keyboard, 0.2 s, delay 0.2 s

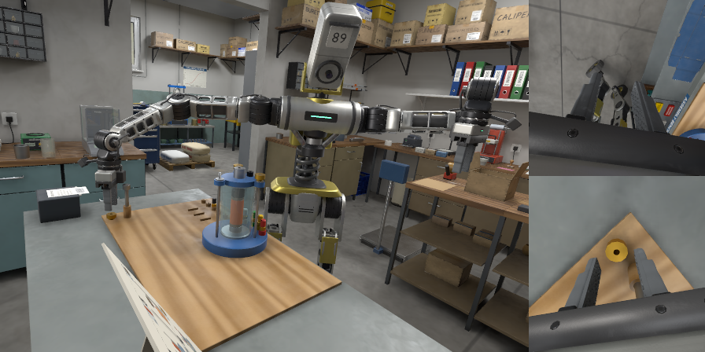R -467 390 928, 0 100 0, -14 0 99, 42. L 559 151 813, 0 100 0, -81 0 -59, 37. Base. Camera 1301, 2 26 96, 100 -9 0

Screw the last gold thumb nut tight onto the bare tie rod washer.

R> w1
